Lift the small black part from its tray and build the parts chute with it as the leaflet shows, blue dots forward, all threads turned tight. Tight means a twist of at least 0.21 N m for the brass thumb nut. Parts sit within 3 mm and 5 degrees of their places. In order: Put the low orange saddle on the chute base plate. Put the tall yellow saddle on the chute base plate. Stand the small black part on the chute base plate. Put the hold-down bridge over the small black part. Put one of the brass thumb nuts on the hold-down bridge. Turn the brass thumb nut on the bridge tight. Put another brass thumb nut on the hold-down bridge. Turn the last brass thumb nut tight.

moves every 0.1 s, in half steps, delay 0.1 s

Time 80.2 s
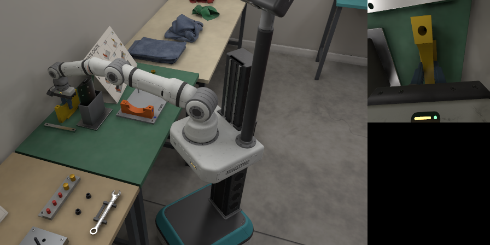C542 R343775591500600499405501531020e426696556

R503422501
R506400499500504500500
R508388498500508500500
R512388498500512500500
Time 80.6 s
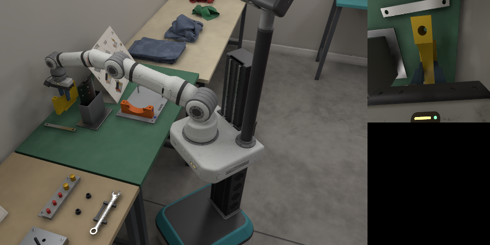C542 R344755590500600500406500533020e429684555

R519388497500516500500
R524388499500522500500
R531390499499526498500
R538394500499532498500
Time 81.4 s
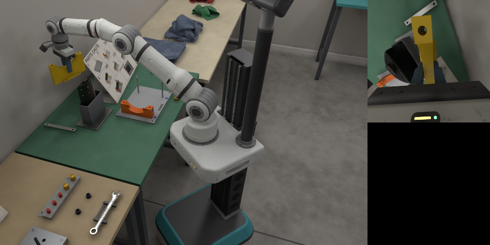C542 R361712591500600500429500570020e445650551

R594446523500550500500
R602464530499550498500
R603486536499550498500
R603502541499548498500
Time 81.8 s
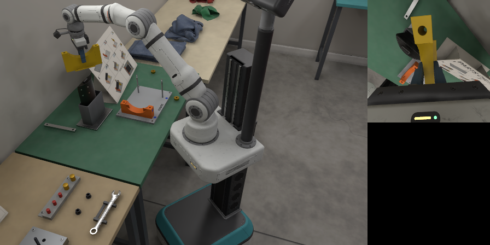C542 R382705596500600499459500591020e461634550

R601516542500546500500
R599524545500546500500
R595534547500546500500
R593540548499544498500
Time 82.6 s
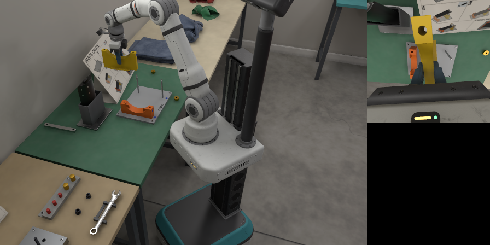C542 R422720615500600500523501597020e481625554

R588550546500518500500
R589552544
R589550539
R582546536
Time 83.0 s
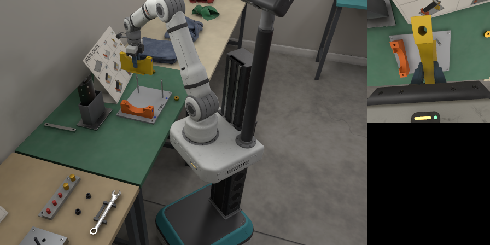C542 R440731624499600499531501595020e487625560

R563538525
R541528514
R521514505
hold
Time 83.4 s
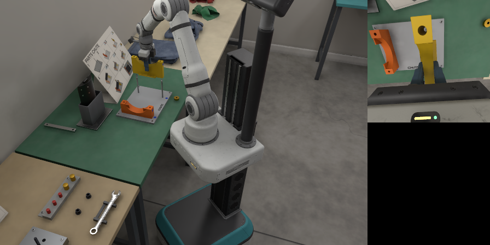C542 R450738627499600500530501595020e490626563

hold
R500498500500502500500
R500498500
hold
hold
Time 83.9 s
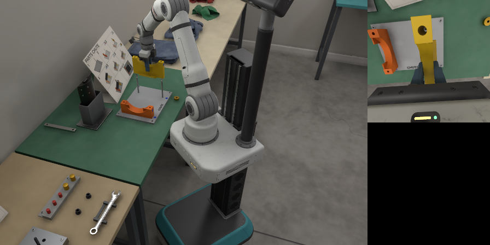C542 R451738627500600500531501595020e490626563

R497502499
R497506499
R497512499
R499516498
R500518500
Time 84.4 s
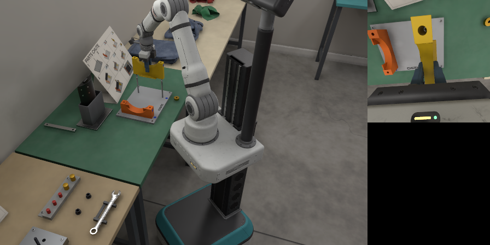C542 R450740627500600500531501595020e489627564

R500516500
R500510500
hold
hold
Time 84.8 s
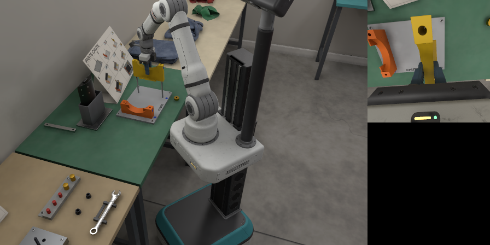C542 R450743627500600500531501595020e488628566

hold
R500518500
R500538500
R500558500
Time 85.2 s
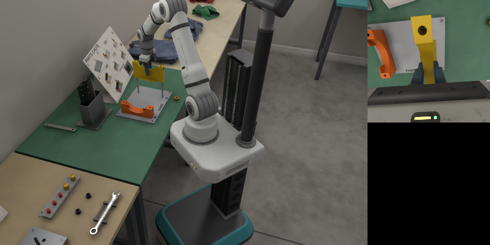C542 R450747627500600499531501595020e487629567

R500566500
R500570500
R500570500
R500564500
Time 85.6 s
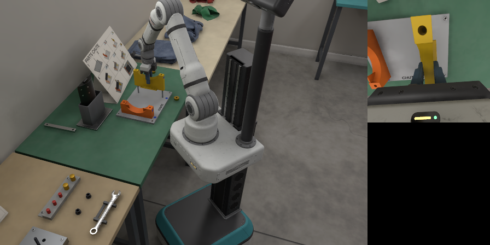C542 R450762628500600499531501595020e483636574

R501556497
R499540498
R500526500
R500512500
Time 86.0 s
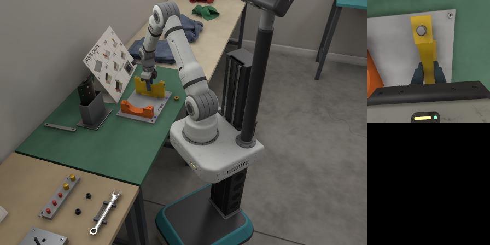C542 R450771628500600500531500595020e481640578

hold
hold
R500500500500500500515
hold
hold
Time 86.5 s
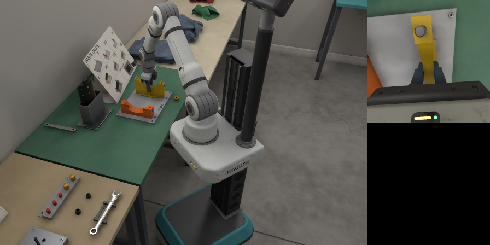C542 R450772628500600500531501595020e480641579

hold
hold
hold
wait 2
R500480500
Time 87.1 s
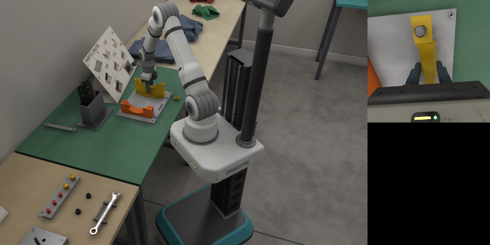C542 R450772628500600500531500595035e480641579

R500460500500500500520
R499450498
R494452492500504500500
R478450480503514501500
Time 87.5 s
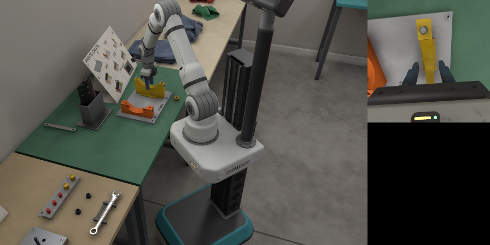C542 R450763627500600500532500595054e482636574

R463444465506524499500
R450436452508536498500
R442432447510542497500
R442430445509544500500
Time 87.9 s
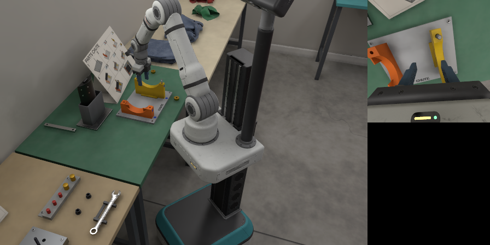C542 R441752619501600504550496586055e482630566

R440428446510544502500
R440428446510544502500
R437428445510542502500
R435430446511544503500
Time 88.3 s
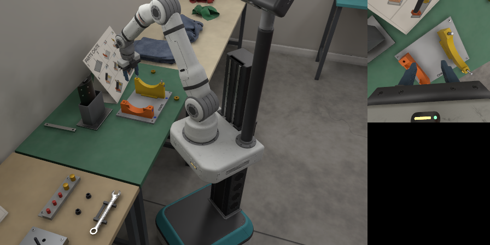C542 R427735607504599512577489563055e481623550

R434432447511546503500
R431438446512548505500
R426444446513548507500
R421452444513548507500
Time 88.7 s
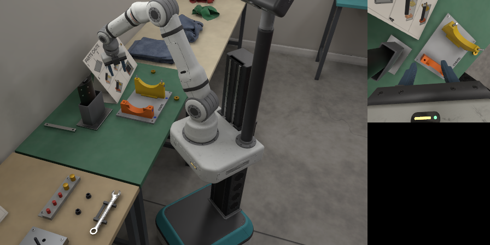C542 R412722595507598520594487532055e478621541

R416460443514548509500
R414472444514548509500
R411478443515548510500
R412488445515548512500
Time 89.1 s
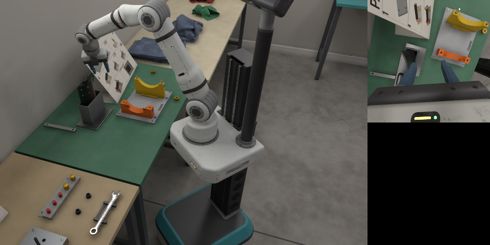C542 R394715584510596527600491496055e468625536

R417498449514546513500
R437506461507534510500
R457510475504522507500
R480506488
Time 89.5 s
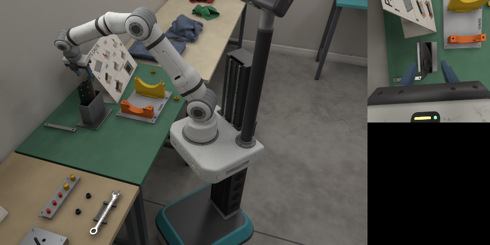C542 R380715576511594532595499470055e458631533

R494502497
hold
R501500502500500500500
R501502502
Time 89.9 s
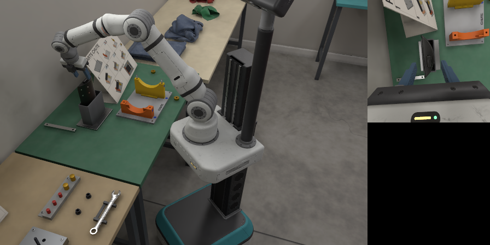C542 R379715575511594532595499469055e457631533

R503514505
R504530512
R504546516
R505552518
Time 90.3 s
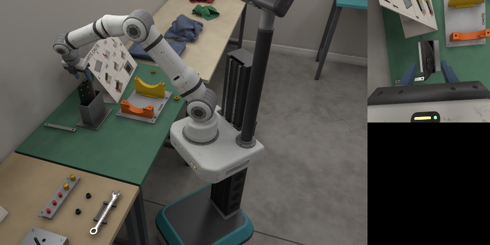C542 R380720577511594532595499469055e457632534

R506546515
R504532512
R501516506
hold
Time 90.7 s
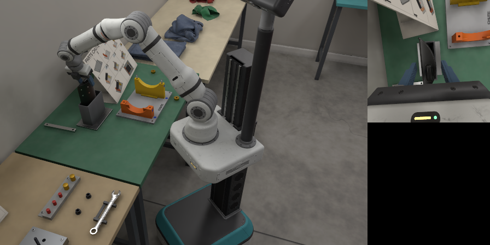C542 R380729580511594532595499469055e454635536

hold
R503500501500500500460
R503500501500500500460
R500500500500500500460
R500498500500500500460
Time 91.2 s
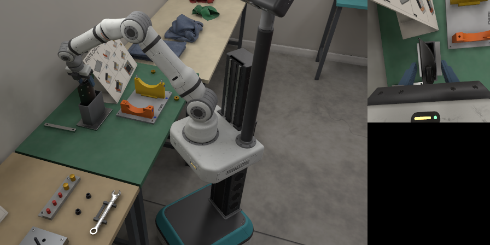C542 R381729580511594532595499469051e454635536

R500500500500500500460
R500500500500500500467
hold
hold
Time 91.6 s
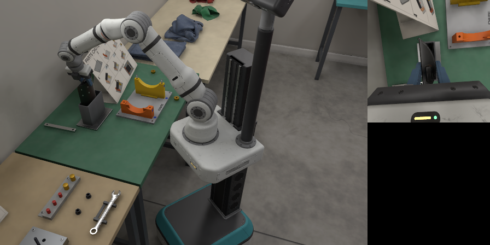C542 R381729580511594532595499469030e454635536

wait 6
R500482500
R500458500
R500430500
R500414500
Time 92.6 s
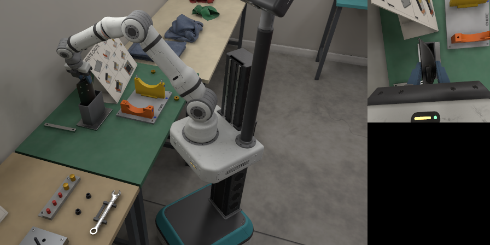C542 R381721580511594532595499469030e457633536

R500406500
R500408500
R500416500
R503430501
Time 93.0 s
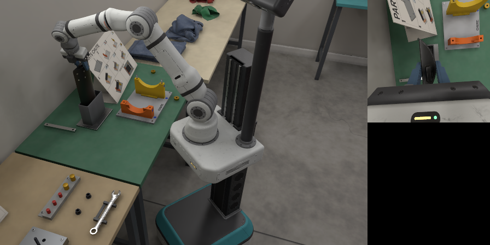C542 R381702579511594532595499469030e461629534

R512452505496498502500
R524472512491492505500
R548486522482482509500
R570494529473472514500
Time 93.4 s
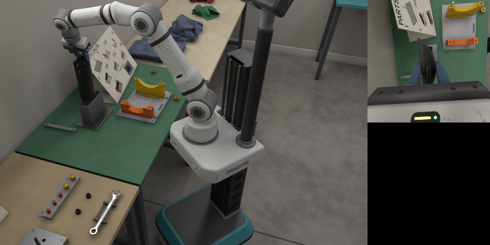C542 R386695582505596526597501475030e468624535

R583502533466466518500
R587508536466464520500
R587518540467464524500
R587526540468464526500
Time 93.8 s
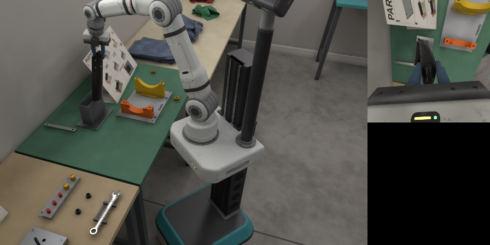C542 R403697589486599501599514499030e486617538

R585536541471464527500
R580544544472464528500
R573554545474464532500
R567560546475464534500
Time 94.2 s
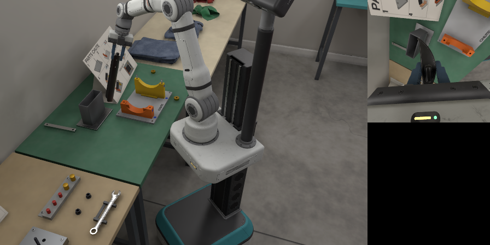C542 R420706597467591474591538519030e493617546

R561566547476466535500
R556568547478468536500
R551572550479470538500
R549572551480472540500
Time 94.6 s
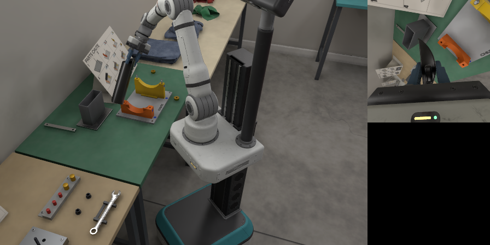C542 R432720607453574452570565530030e494626566

R546574553480474540500
R542572555481476542500
R541568555481478546500
R542566557482482548500
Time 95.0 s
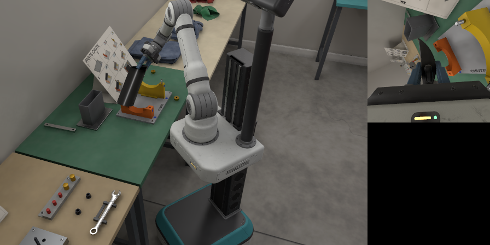C542 R441733618444553436545584530030e495640585

R541562555481484546500
R536556551482486543500
R528546540486492533500
R518534526490496519500
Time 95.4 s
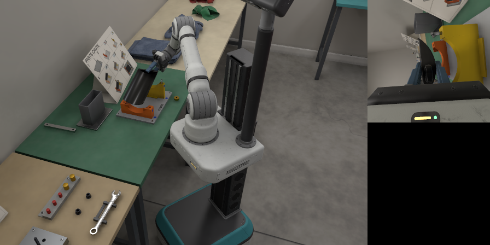C542 R450747630439523424510597521030e500672608

R508516511
hold
R500500500
hold
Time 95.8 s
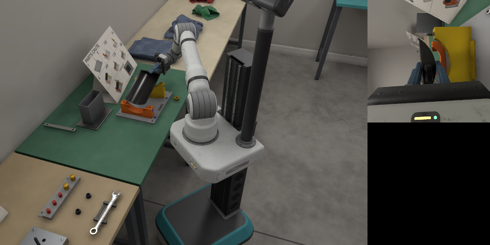C542 R451749632439519423506598520030e500677609

R500500500498500501500
R499510498
R499520498
R499526498
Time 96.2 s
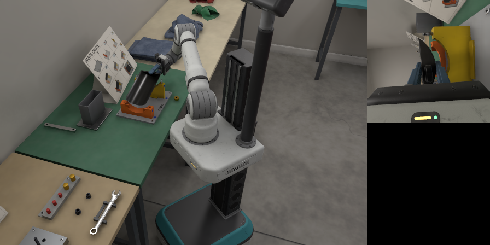C542 R451752632439519423506598519030e500679610

R500526500
R500526500
R500526500
R500524500
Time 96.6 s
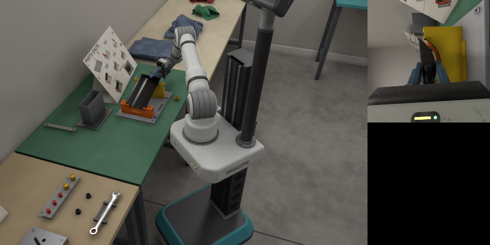C542 R451757632439519423506598519030e500682611

R499522498
R499514498
hold
hold
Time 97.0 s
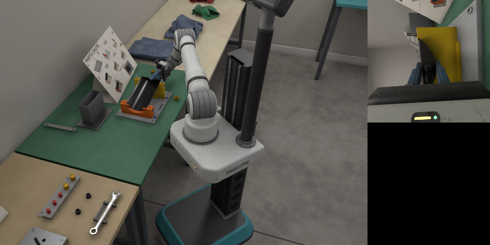C542 R451760632439518423506598519030e500685612

R500504500501500502514
hold
hold
hold
hold
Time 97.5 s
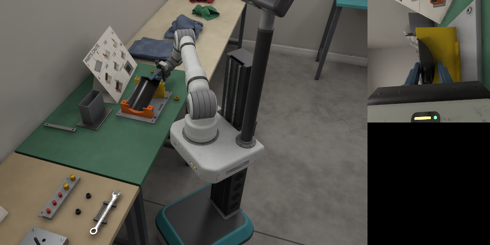C542 R451761632439518423505598519044e500686612

hold
R500498500
hold
hold
hold
